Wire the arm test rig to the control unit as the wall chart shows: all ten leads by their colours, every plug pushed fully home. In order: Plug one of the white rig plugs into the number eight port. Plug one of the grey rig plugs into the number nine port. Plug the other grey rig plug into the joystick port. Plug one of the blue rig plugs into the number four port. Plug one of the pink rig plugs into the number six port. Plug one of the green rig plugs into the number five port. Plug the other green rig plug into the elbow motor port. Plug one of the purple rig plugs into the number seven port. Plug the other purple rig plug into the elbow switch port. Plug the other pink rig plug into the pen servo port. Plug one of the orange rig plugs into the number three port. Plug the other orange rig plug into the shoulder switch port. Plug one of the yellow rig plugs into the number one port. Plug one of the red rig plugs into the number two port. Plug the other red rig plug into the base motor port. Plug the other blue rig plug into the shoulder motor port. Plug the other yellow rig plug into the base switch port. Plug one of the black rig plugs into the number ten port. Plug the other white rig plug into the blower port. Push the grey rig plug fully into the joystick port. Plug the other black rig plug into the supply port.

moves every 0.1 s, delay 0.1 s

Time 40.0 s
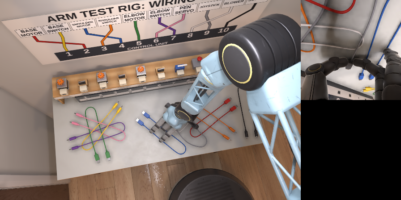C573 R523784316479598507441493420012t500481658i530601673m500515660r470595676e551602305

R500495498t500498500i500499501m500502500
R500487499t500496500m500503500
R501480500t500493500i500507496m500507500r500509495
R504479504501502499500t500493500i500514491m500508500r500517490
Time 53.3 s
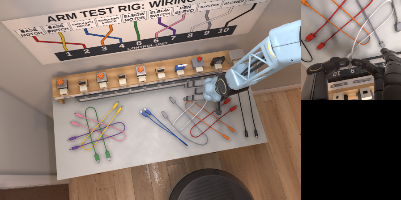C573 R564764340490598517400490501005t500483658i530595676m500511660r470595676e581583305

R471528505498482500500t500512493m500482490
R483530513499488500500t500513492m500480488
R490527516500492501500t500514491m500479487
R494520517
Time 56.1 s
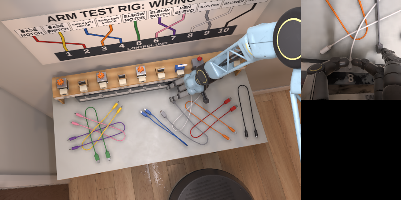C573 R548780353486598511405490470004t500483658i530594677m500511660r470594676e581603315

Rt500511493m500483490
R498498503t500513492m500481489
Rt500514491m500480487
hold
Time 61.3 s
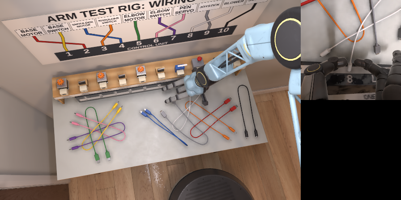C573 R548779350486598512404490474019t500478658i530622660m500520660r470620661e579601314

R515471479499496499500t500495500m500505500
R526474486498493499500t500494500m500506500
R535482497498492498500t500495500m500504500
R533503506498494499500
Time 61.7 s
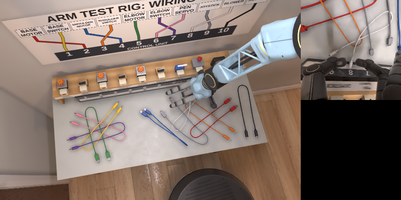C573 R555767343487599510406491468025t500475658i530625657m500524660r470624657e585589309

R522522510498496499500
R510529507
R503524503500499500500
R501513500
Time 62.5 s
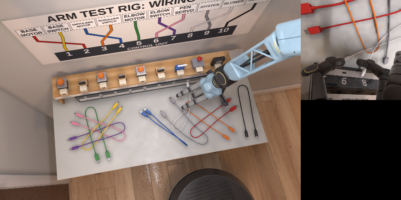C573 R566777346488599507408491462029t500473658i530625657m500525660r470624657e594598315

hold
R498508504500499500500t500498500m500502500
R497516508499498500500t500500501m500500499
R497519508m500499500
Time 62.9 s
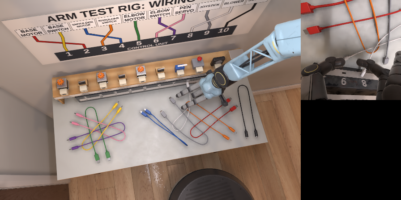C573 R565778347488599507408491461030t500472658i530625657m500526660r470624657e594599315

R499516505500499500500t500501500m500499500
R499512502
R499510500t500501501m500499500
R499509499t500502502m500495500
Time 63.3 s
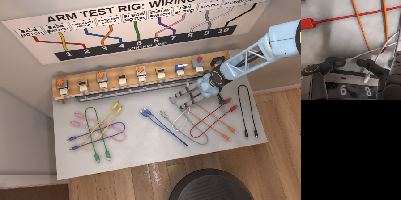C573 R565784349488599506409491459028t500474656i530625657m500525660r470624657e594606318

R499507499
Rt500504500m500495500
Rm500501500
Rt500503500
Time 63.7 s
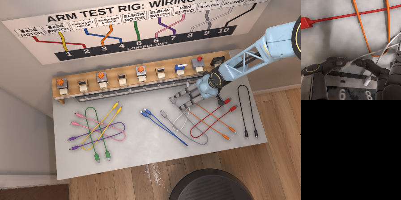C573 R564786349488599506409491459022t500476657i530625657m500521660r470624657e593608319

Rt500503501
Rt500503501
Rt500503501
Rt500503501
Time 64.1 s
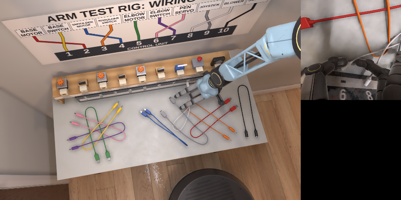C573 R564786349488599506409491459020t500480657i530625657m500523659r470624657e594608319

Rt500503501
Rt500503500
Rt500503500
hold
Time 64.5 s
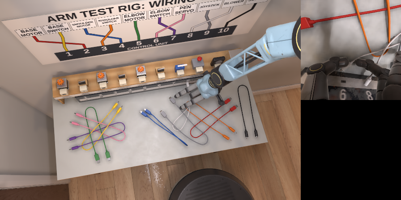C573 R564786349488599506409491459017t500483658i530625657m500523659r470624657e593608319

Rt500502500m500501501
Rt500503500
hold
Rt500498500m500500501
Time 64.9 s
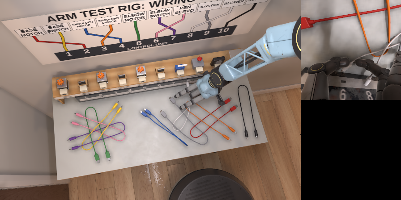C573 R564786349488599506409491459014t500485658i530625657m500523659r470624657e594608319

Rt500501498i500498502m500494498r500498502
Rt500505496i500494505m500487495r500494505
Rt500511493i500493506m500480490r500493506
Rt500511494i500492506m500482491r500492506
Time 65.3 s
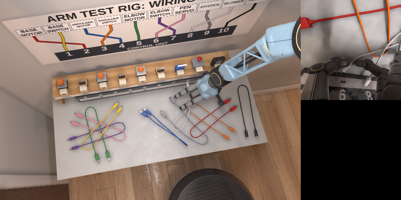C573 R564787349488599506409491459007t500487656i530622659m500517658r470622659e594608319

Rt500510495i500492506m500487494r500492506
Rt500510495i500492506m500487494r500492506
Rt500511495i500492505m500486493r500492505
Rt500512494i500492505m500485492r500492505
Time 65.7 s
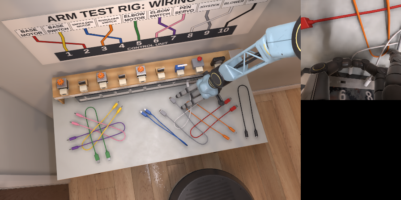C573 R564787349488599506409491459000t500491656i530613667m500511656r470612667e594608319

R500498499i500492505m500484491r500492505
R501492494t500512493i500492505m500483491r500492505
R502485488t500512493i500492505m500484491r500494503
R503480484r500497501
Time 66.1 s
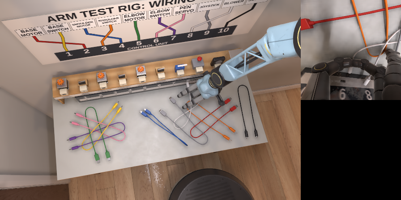C573 R564785348488599506409491460000t500493656i530604672m500509656r470602673e594606318

R504478484m500483491r500498501
R511480486499503502500i500499500r500497501
R519485488497505504500t500512492
R526494493496507505500m500482490e551499500
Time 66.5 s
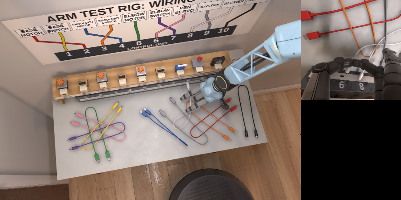C573 R567776341487599506408490461000t500493657i530599675m500510657r470598675e596597314

R529504497496508506500i500498501r500498501e557510502
R522513500497506506500i500497501e547517504
R510511500t500511492i500497501e525513503
Ri500497501
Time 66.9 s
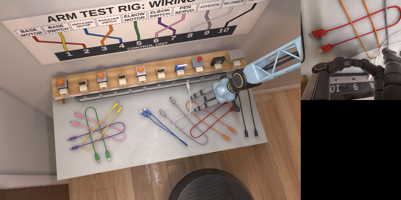C573 R577777339480598503406481471000t500494657i530598675m500510657r470595676e616599315

hold
R500500500t500510492i500498501m500483490r500499500
Rt500506495i500492503m500489494r500493503
R500500500t500504496i500493503m500492495r500494502
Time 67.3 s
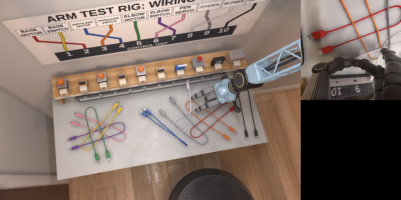C573 R578778339479598503406480472000t500493657i530595676m500510657r470594677e618600315

R499499498t500496498i500507497m500500498r500508497
Rt500484502i500522489m500512502r500518491
R501500498t500481501i500531481m500518503r500529482
Rt500482501r500523485
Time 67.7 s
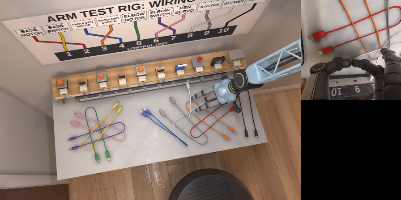C573 R578778339479598503406480472002t500488656i530600674m500513657r470599675e618600315

R500500498i500515489r500517487
R500500498m500502501
R500500498t500498500
Rt500500501r500505496
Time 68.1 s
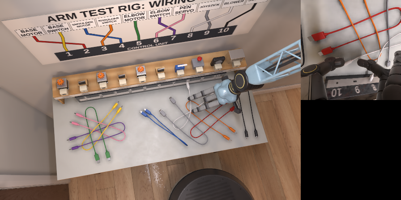C573 R578778338479598503406480472033t500471657i530624658m500528660r470621660e618600315

Rt500501501m500499500r500505496
hold
Rm500499500
Rt500501500m500499500
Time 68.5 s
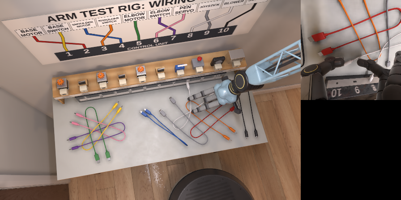C573 R578778338479598503406480472033t500471658i530624657m500527660r470624658e618600315

R499501501501501499500
R495506508503504497500
R491511513504506495500t500499500
R490514515505506495500t500502499i500499501m500496498r500499501
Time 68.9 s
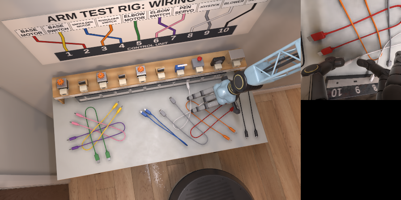C573 R577779340481598505405483474031t500472658i530625657m500526660r470625657e613600316

R493514512504505496500t500501500i500500499m500499500r500500499
R497513507503503497500t500502499i500499501m500497499r500499501
R500511502t500499500i500501499m500501501r500500499
R500506499t500503500m500497500
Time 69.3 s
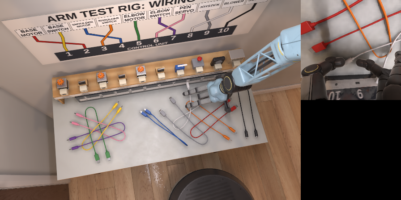C573 R574785345487598511403489480028t500472658i530624657m500524659r470622659e599604318

R500501499500500500500t500503501m500496500
Rt500504501m500495500
Rt500503501m500496500
Rt500503501m500496500
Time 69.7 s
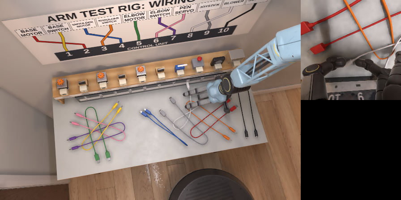C573 R574786345487598512403490480022t500476657i530625657m500520660r470620661e597605318

Rt500503501m500495500
Rt500503501
Rt500504500m500495500
Rm500495500
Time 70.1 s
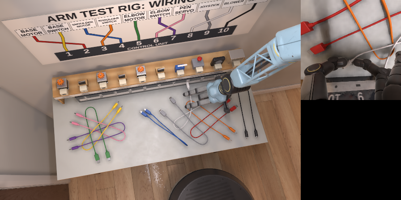C573 R574786345487598512403490480014t500479657i530625657m500516660r470619662e597605318

Rt500504500m500495500
Rt500499500m500498499
R500501500t500506497i500496504m500490494r500503498
Rt500511494i500493506m500482489r500499501
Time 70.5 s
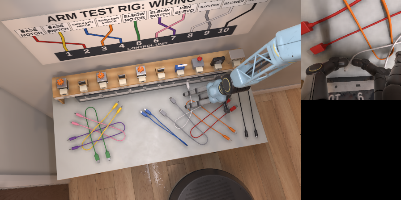C573 R574786345487598512403490480007t500481657i530625657m500512660r470619662e597605318

Rt500513493i500493506m500480488r500495504
Rt500509496i500492506m500488493r500491507
R501500498t500505499i500492506m500493497r500491507
R504499492500500502500i500492506r500492506
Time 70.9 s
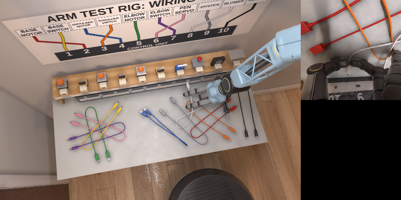C573 R574787345487598512403490480000t500485656i530617663m500506658r470616664e597606318

R506497486499500503500t500506498i500492505m500491496
R507497483499500504500t500508496i500492505m500488493
R506498486r500498501
R504498492500500502500t500501499i500504498m500497497r500505497
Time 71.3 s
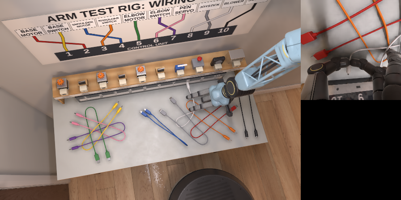C573 R576786340484598511403486480000t500486657i530607670m500506659r470609670e605605318

Rt500492501i500514490m500511500r500506495
R500499499t500487502i500517487m500519501r500516488
R500495500t500487501i500513489m500519502
R500487500t500492500m500511501
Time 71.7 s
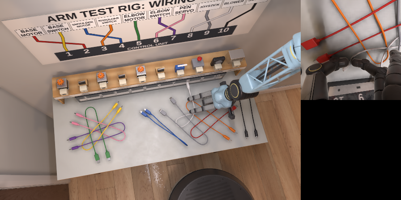C573 R577785338482598511403484480012t500480658i530617663m500515659r470612667e608604318

R500479500t500496500m500504500r500508493
R500475500t500499500r500505496
R500476500
R500477500
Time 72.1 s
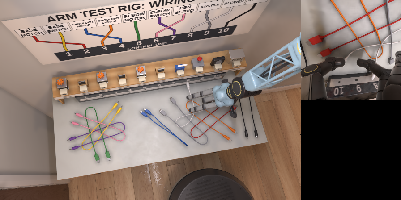C573 R577777337482598511403484480031t500472658i530624657m500526660r470623658e609597314

R498478500499499500500
R492478500500496499500
R482481500501492498500
R467489499502485498500
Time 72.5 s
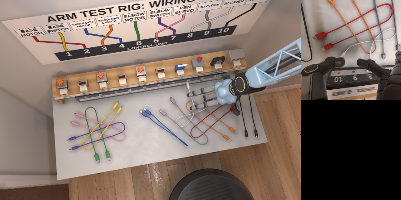C573 R576767337482598511404485478031t500472658i530624657m500526660r470624657e608588310

R454496499503479497500
R446499499504475497500
R442500498505474497500
R443500498505474497500
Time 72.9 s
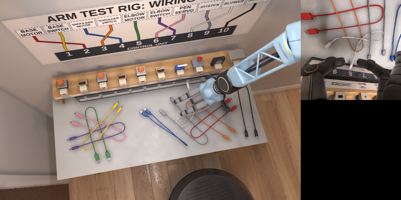C573 R557764337483598510414490450031t500472658i530624657m500526660r470625657e591585308

R448504499505476498500
R459515498504481499500
R473525499503487499500
R487527500502494500500m500499500
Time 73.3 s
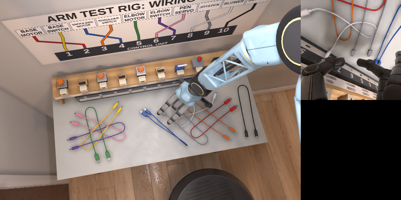C573 R535767336483598510437497423031t500472658i530624657m500526660r470625657e572589306

R496523500
R501513500
hold
hold
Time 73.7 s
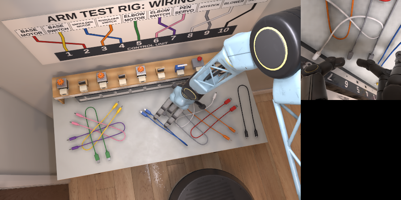C573 R531777337482598511441498419030t500472658i530624657m500525660r470625657e566597309

R500499499
hold
R500500500500499500500
R500505500499496500500
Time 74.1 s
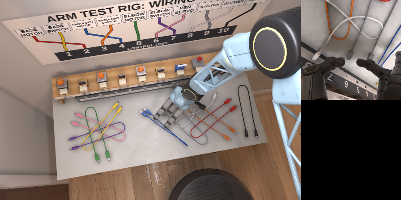C573 R531776336482598511441498419030t500472658i530624657m500525660r470625657e565597309

R499513500499492501500
R498517500499490502500t500501500m500499500
R498517500499492501500t500503499i500497503m500495499r500497502
R499515499499495501500t500502500i500501500m500499500r500500499
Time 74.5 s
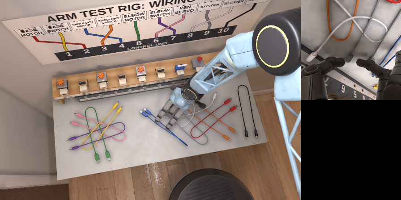C573 R531781336480598508450497414029t500472658i530624657m500525660r470625657e570603312

R500512500t500503499i500499501m500497499r500499500
R500507500t500500501i500501499m500501501r500502498
R500503499500500500500r500501500
Rt500499500
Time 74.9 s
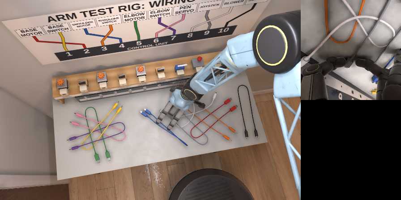C573 R531786336479598506454496412024t500475657i530624658m500522659r470623658e572608315

Rt500500501m500500501r500501500
R500501500t500504500m500496500
Rt500505501m500495500
Rm500495500
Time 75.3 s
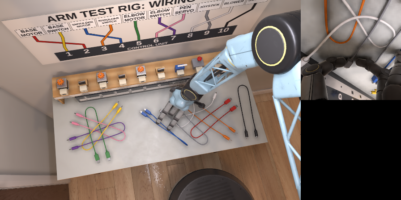C573 R531786336480598506454496411024t500475658i530624657m500522660r470625657e571608315

Rt500503500m500495500r500501499
Rt500498500m500499499
Rt500504497i500496503m500490495r500499501
Rt500510495i500493506m500482490r500496504
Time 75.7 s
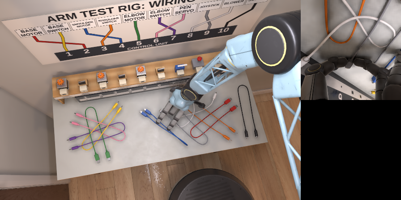C573 R531786336480598506454496411016t500479658i530625657m500518660r470623658e571608315

Rt500511494i500492506m500482490r500492507
Rt500511495i500492506m500484492r500491507
Rt500509496i500492506m500487494r500492506
R500498500t500508497i500492506m500488495r500492506
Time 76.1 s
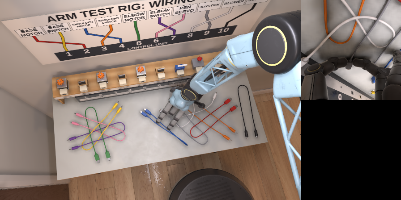C573 R531787336479598506454495412012t500479657i530619662m500515659r470616664e572608315

R500494501t500510496m500485493r500492505
R500488501t500512495i500492505m500483491r500495503
R500483500t500510495i500492505m500485492r500497502
R500485500t500507497i500492505m500489495r500495503
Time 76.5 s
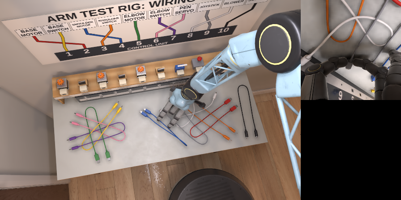C573 R531784336479598506454495412012t500480658i530611667m500515660r470606671e573606315

Ri500492505r500496502
Ri500492505r500498501
R500500500i500491504r500498501
hold
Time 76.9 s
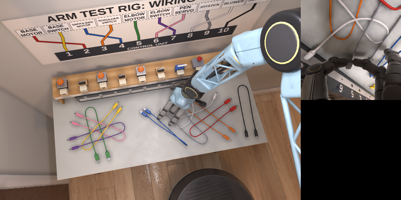C573 R531780336479598506454496412012t500480658i530601673m500515660r470602673e574602313

hold
R502488501500502500500
R506474501500505500500
R512462500500508500500t500508496m500488494r500499500
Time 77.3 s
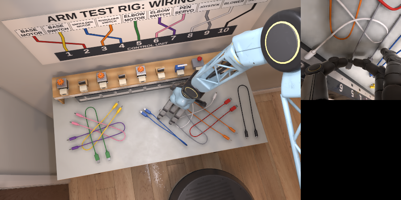C573 R531778336480598506452496412012t500480658i530595676m500515660r470601674e574601313

R518458500500511500500t500507496m500489494
R530466498500516499500t500509496m500487493r500498501
R543480494500520499500t500510495m500485492r500497501
R550496492500521500500t500511494m500483490
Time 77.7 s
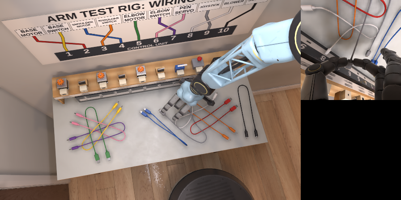C573 R539762336481598510438496422012t500480658i530595676m500515660r470600674e579585305

R552509493500521500500t500513493m500480489r500497501e514501503
R545519502500520499500t500514492m500479487r500497501e512513510
R534525512500518499500m500478486e506521514
R519527519500515500500e499525515
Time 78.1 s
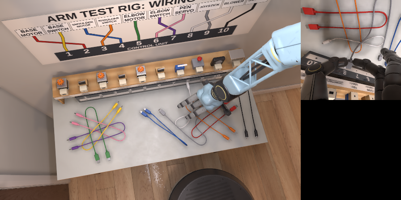C573 R561764334485598516416497445012t500480658i530595676m500515660r470596676e584584306

R508526524500512500500e494526514
R502522524500508499500e493523511
R500517522500506499500
R499512518
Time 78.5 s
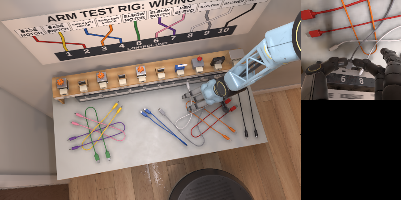C573 R566776344489598518408496462011t500480658i530595676m500515660r470594676e584595312

R498508514
R499504508t500511494i500499501m500482490r500499501
R499501503t500508496i500497502m500487494r500497501
Rt500507497i500498501m500489495r500498501
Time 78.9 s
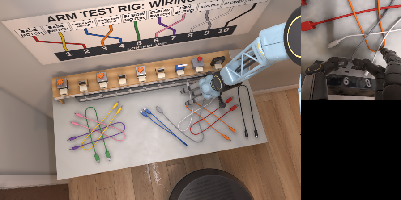C573 R566780350490598518407497464012t500480658i530595676m500515660r470594676e584599314

Ri500499500r500499500
Ri500501500m500489494r500502499
R500499502500501500500
R500499505
